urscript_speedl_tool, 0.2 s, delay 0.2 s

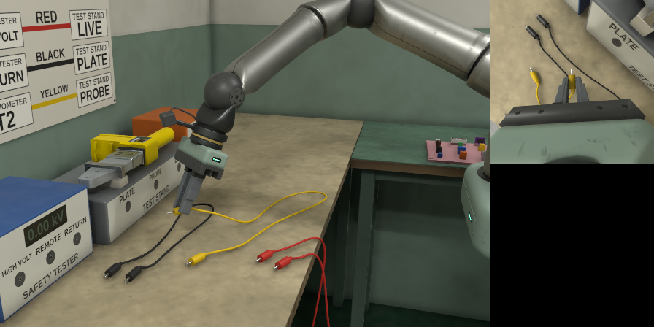R -116 371 912, -35 91 -21, -52 0 86, 13. Base. Camera 439, 0 30 95, 100 0 0

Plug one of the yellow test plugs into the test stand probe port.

speedl(in_tool([-0.046, 0.231, -0.017, -0.46, -0.01, 1.21]), a=5)
rq_move(255)
set_base([0.000, 0.000, 0.00])
